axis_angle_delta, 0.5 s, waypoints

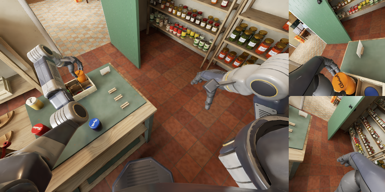R 329 -274 1049, 0 0 -100, 100 0 0, 96, tips 15 -12 123, 21 106 124, 4 106 125, -13 107 122, -28 104 102. L 699 284 900, 0 0 -100, -96 26 0, 45, tips 15 -15 124, 24 -76 125, 7 -75 125, -10 -42 56, -22 -41 51. Base. Camera 104 -13 1428, 55 -10 -83, -18 -98 0

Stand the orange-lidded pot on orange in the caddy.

right position: 0.0 0.0 0.0; rotation: -0.30 -0.95 0.00 0.1
left position: -0.1 0.0 -2.7; rotation: -0.40 -0.86 0.32 0.1; gripper: 3.1; thumb: 0.1 -1.3 -0.2; index: -0.1 0.8 -0.1; middle: 0.0 0.5 -0.1; ring: 0.0 0.0 0.0; little: 0.1 0.1 0.0
base: 0.0 0.0 0.0
